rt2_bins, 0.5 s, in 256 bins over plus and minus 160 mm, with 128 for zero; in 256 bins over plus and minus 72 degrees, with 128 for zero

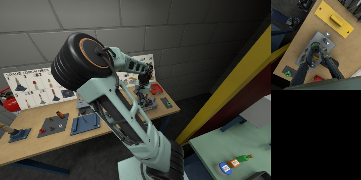R 410 -68 947, 0 1 -100, 62 78 1, 24. Base. Camera -1 111 1477, 71 -22 -67, -29 -96 0

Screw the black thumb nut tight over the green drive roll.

0 128 128 128 127 128 127 183 128 128 128
